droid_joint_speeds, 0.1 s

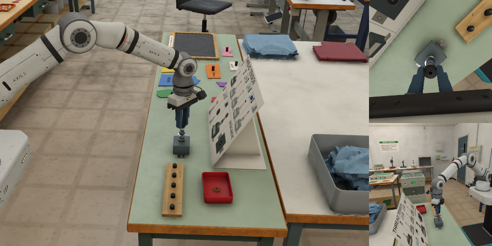R joints -27 54 65 0 61 67, 673 311 115, 0 0 -100, -64 -77 0, 23. Torso joints 514. Base. Camera 682 -992 877, 0 86 -50, 100 2 3

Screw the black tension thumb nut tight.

[0.01, 0.04, -0.08, 0.03, 0.09, 2.06, 1.00, 0.000, 0.000, 0.000, 0.00]
